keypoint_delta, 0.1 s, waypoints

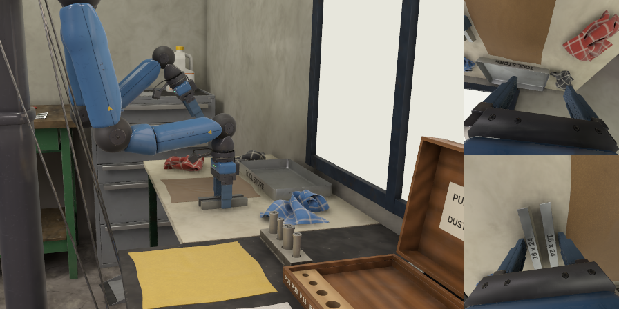R -22 473 1434, 0 100 0, -32 0 95, 64. L -118 261 1729, 48 87 14, -28 0 96, 94. Base. Camera 1289, 0 23 97, 100 -1 0

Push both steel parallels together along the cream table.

R499500500496500515507500485 L501500500498502500498501500
